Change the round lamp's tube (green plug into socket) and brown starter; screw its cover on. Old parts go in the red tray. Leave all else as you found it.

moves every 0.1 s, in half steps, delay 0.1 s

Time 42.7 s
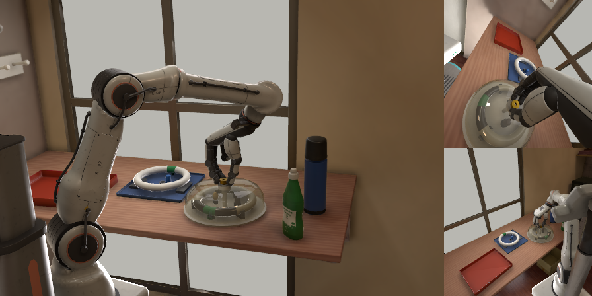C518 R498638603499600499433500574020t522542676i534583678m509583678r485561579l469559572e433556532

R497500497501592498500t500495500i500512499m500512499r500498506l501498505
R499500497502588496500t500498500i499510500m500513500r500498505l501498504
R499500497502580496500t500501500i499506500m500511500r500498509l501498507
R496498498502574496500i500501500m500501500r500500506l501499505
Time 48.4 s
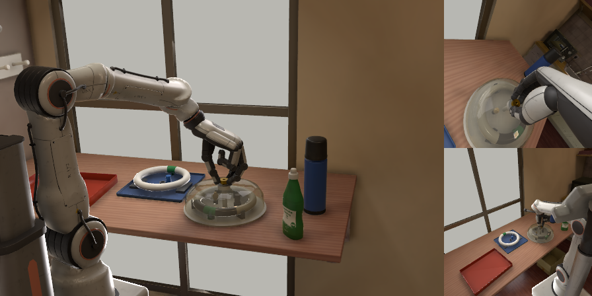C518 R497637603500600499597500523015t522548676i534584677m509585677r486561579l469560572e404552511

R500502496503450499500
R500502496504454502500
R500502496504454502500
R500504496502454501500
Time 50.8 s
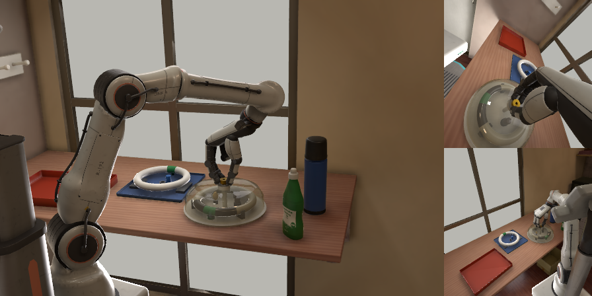C518 R498637603500600501419499558016t521548676i534585678m508585678r486561579l469560572e440558536

R498498499t500500499i501500500m500500499
R498498499500502500500t500499500i500501500m500501500
Rt500499500i500502500m500502500
R499500497500526500500t500499500i500502500m500502500
R497500497500564500500t500497500i500503500m500503500
R496498498500588500500t500494500i500506500m500505500r500499502l500500503
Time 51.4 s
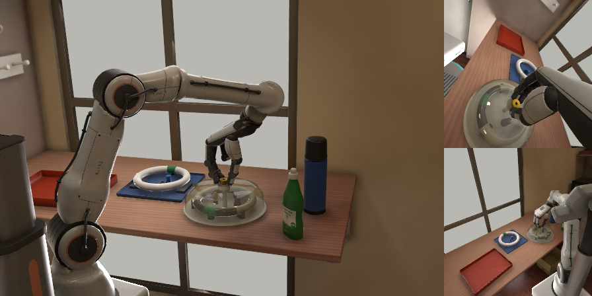C518 R498638603500600500428499570020t521545676i534587678m508588677r486561579l469560572e435556532

R496498498501594498500r500497509l501497507
R497498497500590496500r500498506l502495506
R497498497500584496500m501501500r500496506l501497506
R496498498502578496500r500497505l500500504
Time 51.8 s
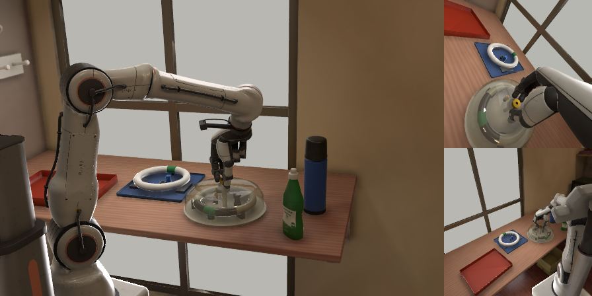C518 R498638602499600499487500599031t521540676i534593678m508592678r486558586l470556579e417552522

R496500498502568496500l500501504
R498498499502558496500r500500503l501500503
R498498499500552496500r500501502
R498500499500552496500r500501502
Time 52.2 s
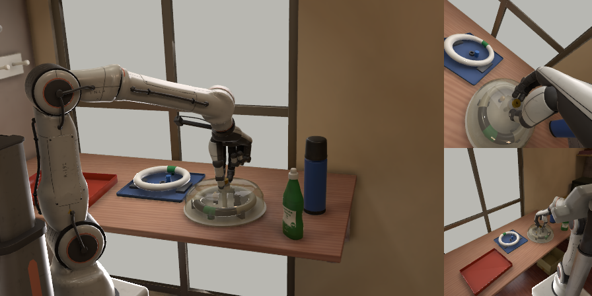C518 R498637602499600501535500594031t521540676i534593678m509592678r486556592l470556584e405551515

R498500499499550497500r500501502l500500501
R498498499499546497500
R500498500499544497500
R500500500499542497500
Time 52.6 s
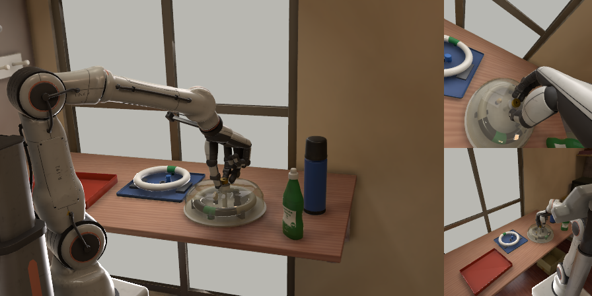C518 R497637602500600501566500575031t521540676i534593678m509592678r486557594l470556585e400552511

R500500500499542497500
R500498500499544497500
R500498500499546497500
R500498500496546498500
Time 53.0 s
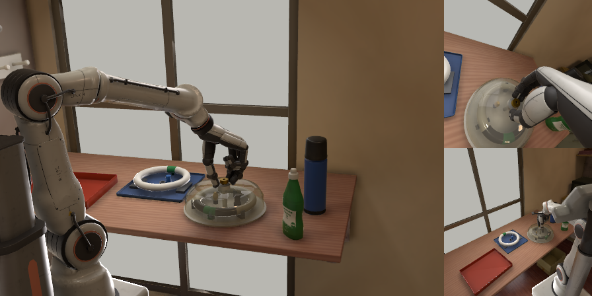C518 R497637602500600501587499549031t521540676i534593678m509592678r486557594l470556585e400552509

R500498500496548498500
R502498501498560499500
R502498501498572499500
R502500501496582498500
